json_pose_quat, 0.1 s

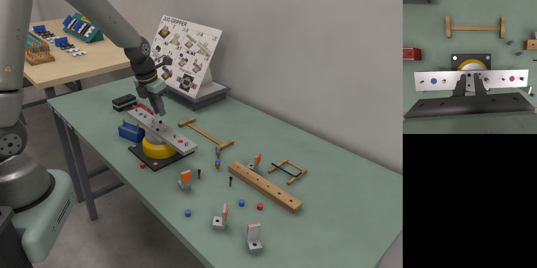R 385 -308 949, 10 -21 -97, -69 -72 9, 18. Base. Camera -528 -466 1433, 85 2 -53, 2 -100 0
{"arm": {"position": [0.385, -0.308, 0.949], "rotation": [0.081, 0.923, -0.365, 0.087], "gripper": 0.018}, "base": [0.000, 0.000, 0.000]}

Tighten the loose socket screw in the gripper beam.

{"arm": {"position": [0.385, -0.308, 0.963], "rotation": [0.083, 0.980, -0.173, 0.057]}}
